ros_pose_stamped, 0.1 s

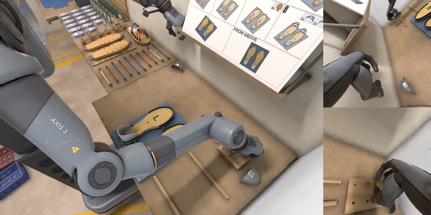R 559 -491 896, 0 0 -100, 89 -46 0, 9, tips 17 29 108, 26 64 109, 6 44 74, -13 40 67. L 653 78 1057, 21 5 -98, -37 93 -3, 12, tips 17 -26 107, 26 -66 109, 6 -44 75, -13 -40 66. Base. Camera 199 -577 1529, 27 54 -79, 86 -51 -6
right_pose: {position: {x: 0.5589, y: -0.4910, z: 0.8963}, orientation: {x: 0.854, y: 0.520, z: -0.001, w: 0.001}}
right_gripper: {position: 0.0088}
right_thumb: {thumb_x: 0.0172, thumb_y: 0.0287, thumb_z: 0.1076}
right_index: {index_x: 0.0255, index_y: 0.0640, index_z: 0.1088}
right_middle: {middle_x: 0.0056, middle_y: 0.0440, middle_z: 0.0745}
right_ring: {ring_x: -0.0131, ring_y: 0.0404, ring_z: 0.0667}
left_pose: {position: {x: 0.6528, y: 0.0781, z: 1.0568}, orientation: {x: -0.191, y: 0.976, z: 0.005, w: 0.108}}
left_gripper: {position: 0.0122}
left_thumb: {thumb_x: 0.0174, thumb_y: -0.0264, thumb_z: 0.1073}
left_index: {index_x: 0.0257, index_y: -0.0664, index_z: 0.1091}
left_middle: {middle_x: 0.0056, middle_y: -0.0438, middle_z: 0.0746}
left_ring: {ring_x: -0.0131, ring_y: -0.0404, ring_z: 0.0662}
base: {forward: 0.0000, left: 0.0000, turn_left: 0.000}

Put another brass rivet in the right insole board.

right_pose: {position: {x: 0.5646, y: -0.4792, z: 0.8801}, orientation: {x: 0.854, y: 0.520, z: 0.002, w: -0.001}}
right_thumb: {thumb_x: 0.0175, thumb_y: 0.0285, thumb_z: 0.1076}
right_middle: {middle_x: 0.0056, middle_y: 0.0440, middle_z: 0.0746}
right_ring: {ring_x: -0.0133, ring_y: 0.0402, ring_z: 0.0660}
left_pose: {position: {x: 0.6529, y: 0.0784, z: 1.0568}, orientation: {x: -0.191, y: 0.976, z: 0.005, w: 0.108}}
left_gripper: {position: 0.0124}
left_thumb: {thumb_x: 0.0174, thumb_y: -0.0266, thumb_z: 0.1073}
left_index: {index_x: 0.0259, index_y: -0.0667, index_z: 0.1090}
left_middle: {middle_x: 0.0056, middle_y: -0.0438, middle_z: 0.0747}
left_ring: {ring_x: -0.0132, ring_y: -0.0404, ring_z: 0.0663}
